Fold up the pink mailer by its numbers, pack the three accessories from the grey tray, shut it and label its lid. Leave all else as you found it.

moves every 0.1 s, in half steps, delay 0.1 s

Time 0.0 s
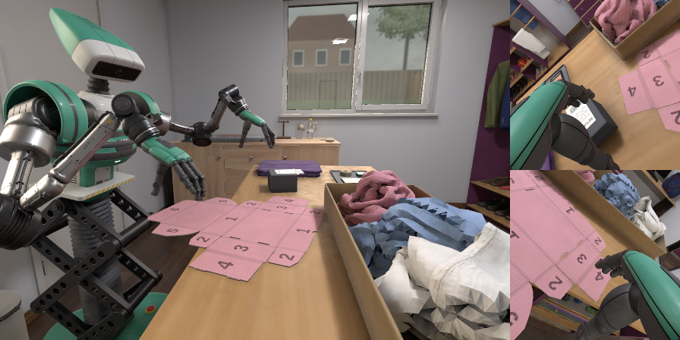C512 R451546409499600500599501483096t515488623i521606624m504606625r487607622l472604602e372552381 L500533514500600499402500518096t515512623i521394624m504394625r487393622l472396602e436526581

hold
Lt507496501i500497499m500499500
Lt537473501i501491496m500491499r500496499
Lt558443487i503475486m500478495r498487495l497496497
Lt550418467i505470479m500461483r496472485l494491493
Lt511412453i505470475m500464479r496469480l490484486
Lt486438464i503484485r497479484l491484485
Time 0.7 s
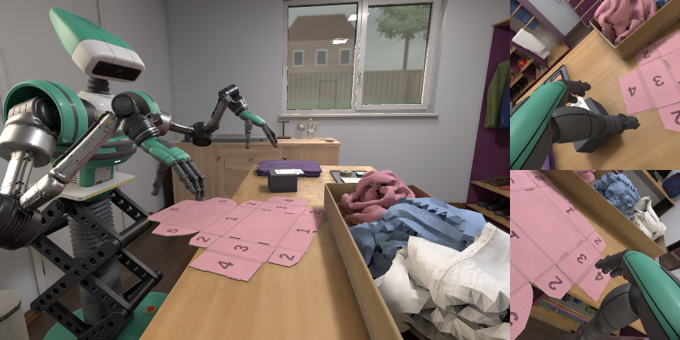C512 R451546409499600500599501483096t515488623i521606624m504606625r487607622l472604602e372552381 L500533514500600499402500518074t574460612i524373613m504370620r486379616l470394601e436526581

Li501495495m500492492l494492492
Lt488491496i501498498m501500500
Lt493501505i501508508m500524517r500511509l499501500
Lt491510513i502519515m501581518r503558521l502525513
Lt484517516i502528519m501606479r506597494l511566504
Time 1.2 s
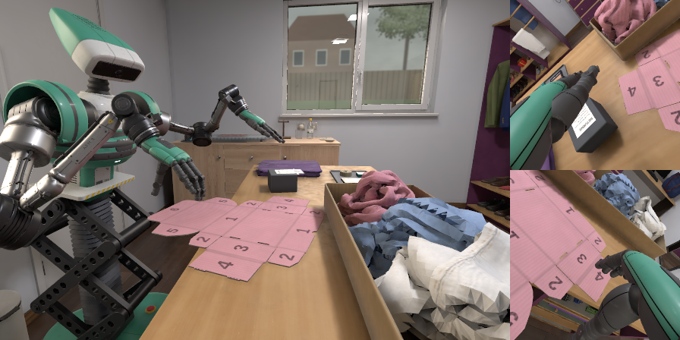C512 R451546409499600500599501483096t515488623i521606624m504606625r487607622l472604602e372552381 L500533514500600499402500518028t559400577i527360602m504354609r483360602l462383592e436526581

Lt479518512i501522513m501581442r507588452l516577471
Lt482513506r503546440l511551452
Lt491507502i500505502l507516462
Lt496503500m500499493l503500486
Lt499502500r500499496l501499495
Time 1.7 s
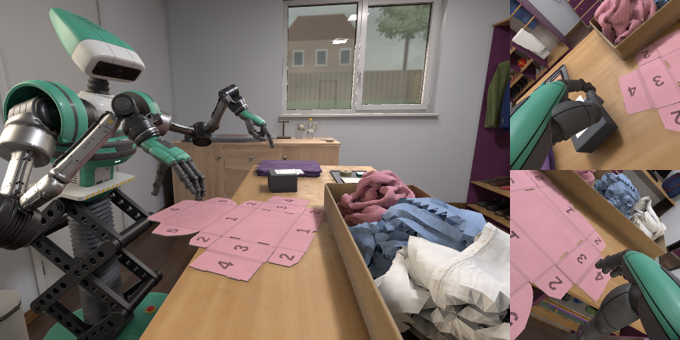C512 R451546409499600500599501483096t515488623i521606624m504606625r487607622l472604602e372552381 L500533514500600499402500518000t534420594i529389621m505460566r490463563l477464561e436526581

Rt507504501i500503499m500501500 Ll500499496
Rt537527501i501509496m500509499r500504499 Lm500500499l500499497
Rt558557487i503525486m500522495r499513495l497504497
Rt551582467i505530479m500539482r497528485l494509493
Rt511588453i505530475m500535479r496531480l490516486
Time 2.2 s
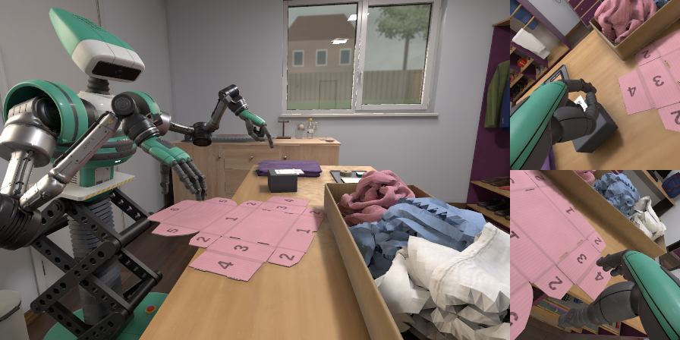C512 R451546409499600500598501483089t552512624i522615620m504616624r487612620l471605602e372552381 L500533514500600499402500518000t533422594i529390621m505460564r490462559l478462555e436526581

Rt486562464i503516485m501522484l491516485
Ri501505495m501507493r498509492l494508492
Rt487510496i501502498m500499501
Rt493498505i501492508m500469519r500487510l499499500
Rt491490513i502481515m500415514r503443521l502475513
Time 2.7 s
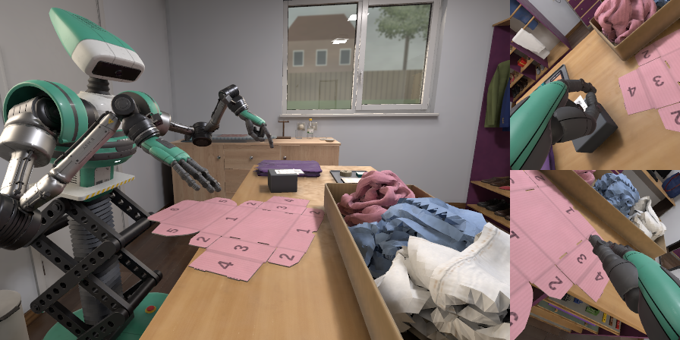C512 R451546409499600500598501483031t562600576i526641601m505651604r483642601l462618591e372552381 L500533514500600499402500518000t533422594i529390621m505460564r490462559l478462555e436526581

Rt484483516i502472519m501395471r506403494l511434504
Rt477482512m501425444r506413452l516423471
Ri500488506r503453443l512449450
Rt490493502i500495502l507484462
Rt498497501m500500493r501500490l503500486
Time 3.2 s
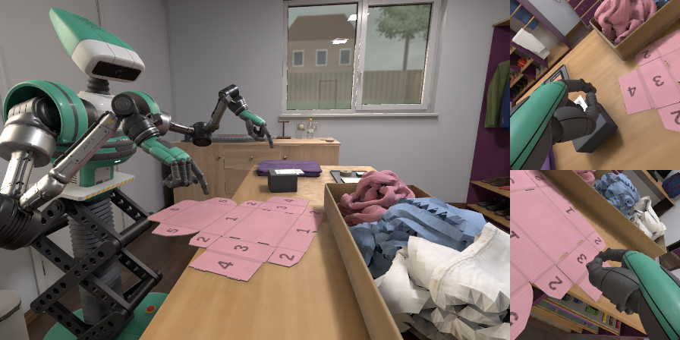C512 R451546409499600500598501483000t535582594i529612620m505540573r489537573l476536572e372552381 L500533514500600499402500518000t533422594i529390621m505460564r490462559l478462555e436526581

Rt500498500m500501495r501501494l501501495
R508504511500498500500r500501495
R519510528499494497500r500501497
R539520551498490495500r500500498
R557530577499486493500r500500499
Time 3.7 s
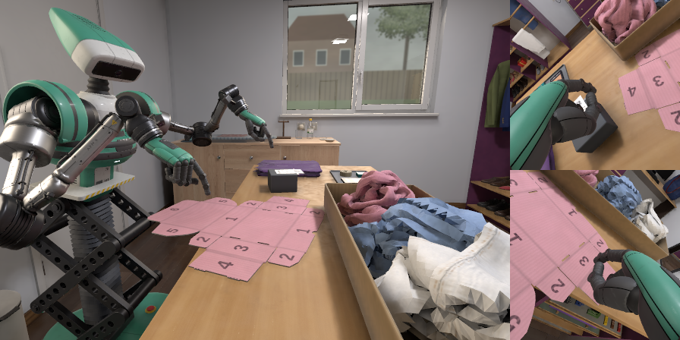C512 R453547412500600500599500485000t533578594i529610621m505541564r490537560l478537555e373553382 L500533514500600499402500518000t533422594i529390621m505460564r490462559l478462555e436526581

R568536591500484491500
R571538595500482491500
R571538595499482488500
R571538595499482488500
R569538594501482489500
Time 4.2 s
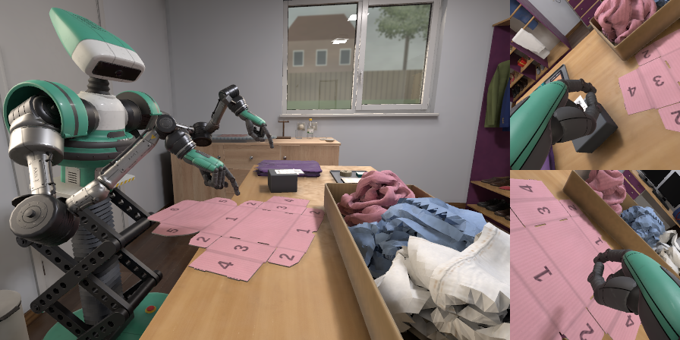C512 R471557435507600500600493499000t533578594i529610621m505541564r490537559l478537555e387556392 L500533514500600499402500518000t533422594i529390621m505460564r490462559l478462555e436526581

R565536592501482489500
R566536590501484489500
R565536587503484490500
R565536587503482490500
R564536585501482489500
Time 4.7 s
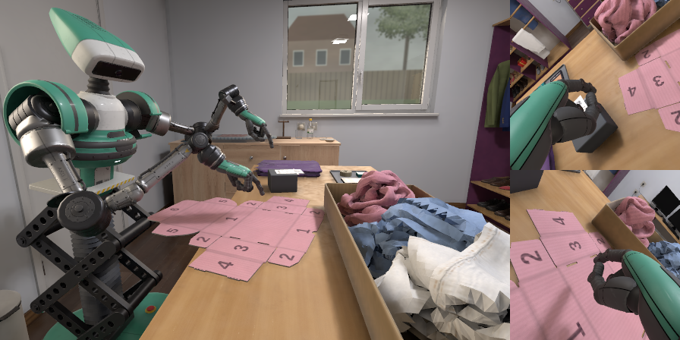C512 R490567459514599502598485515000t533578594i529610621m505541564r490537559l478537555e399558407 L500533514500600499402500518000t533422594i529390621m505460564r490462559l478462555e436526581

R555530573500486491500e534488540
R540520554501490494500e531480518
R523512530e519484503
R509504509502498496500 L498498499
hold
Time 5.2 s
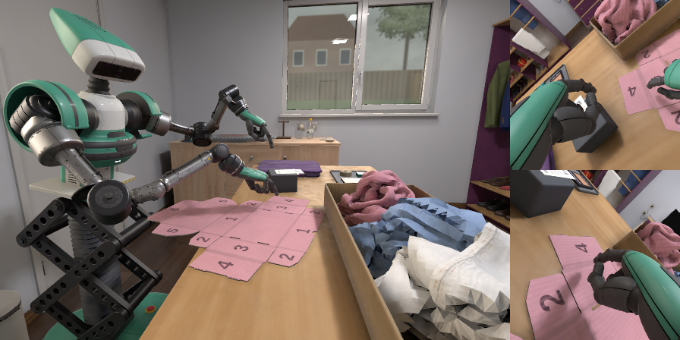C512 R503574476519598504595480525000t533578594i529610621m505541564r490537559l478537555e408554416 L500533514500600499402500518000t533422594i529390621m505460564r490462559l478462555e436526581

hold
hold
B500496501
B500486502
B499473504
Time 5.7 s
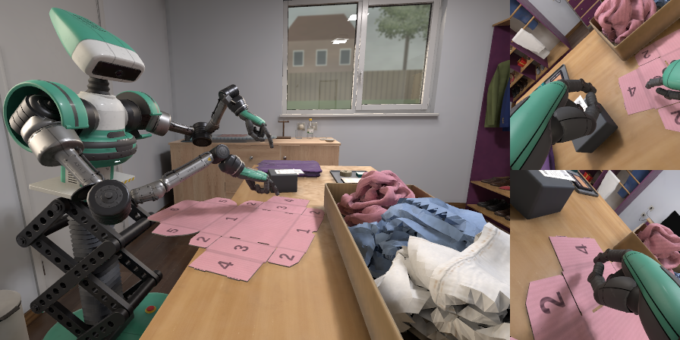C512 R503574476520598505594479525000t533578594i529610621m505541564r490537559l478537555e408555415 L500533514500600499402500518000t533422594i529390621m505460564r490462559l478462555e436526581

B499460505
B499451506
B499446507
B499444508
B499446508
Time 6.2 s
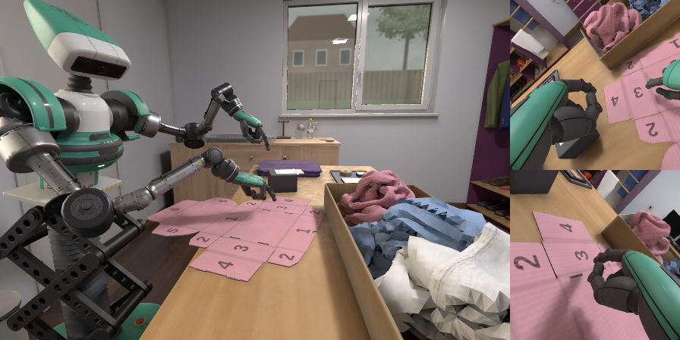C512 R500574460520598506594479527000t533578594i529610621m505541564r490537559l478537555e405555394 L495533497500600499401500516000t533422594i529390621m505460564r490462559l478462555e430526561

B499451507
R499500502 B499460506
B499471504
B499485502
hold
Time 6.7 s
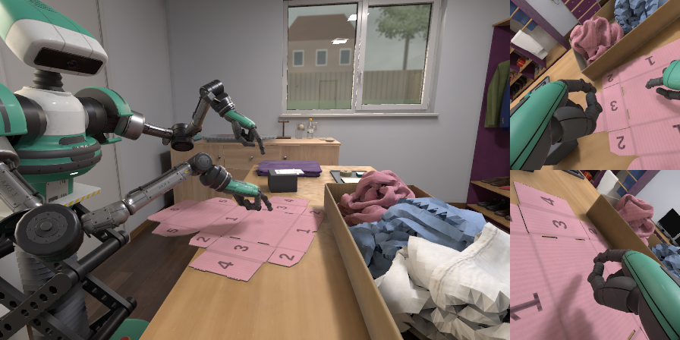C512 R495574436520598507593479529000t533578594i529610621m505541564r490537559l478537555e402555372 L490532473500600500401500513000t533422594i529390621m505460564r490462559l478462555e423526539

hold
hold
hold
hold
hold
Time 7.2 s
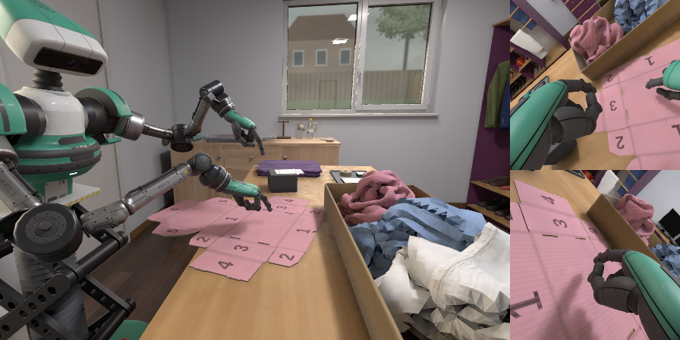C512 R495574436520598506593479530000t533578594i529610621m505541564r490537559l478537555e402555371 L490533474500600499401500513000t533422594i529390621m505460564r490462559l478462555e423526538

hold
hold
hold
hold
L495518509499506497500
